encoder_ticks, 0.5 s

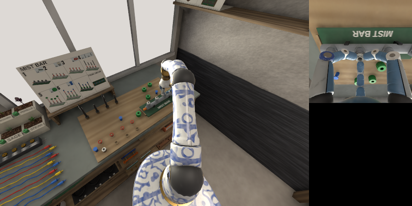R joints 23 57 10 61 -10 63 -91, 635 -181 842, -1 0 -100, 19 98 0, 18, tips 0 -18 132, 14 8 132, -14 8 132. Torso joints 493. Base. Camera 14 125 1515, 62 -22 -75, -34 -94 0
2305,2693,2166,2741,1938,2770,1010,18,0,-18,132,14,8,132,-14,8,132,493,0,0,2048

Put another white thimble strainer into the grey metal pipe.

2305,2687,2167,2742,1938,2776,1010,20,0,-19,132,15,8,132,-15,9,132,493,0,0,2048
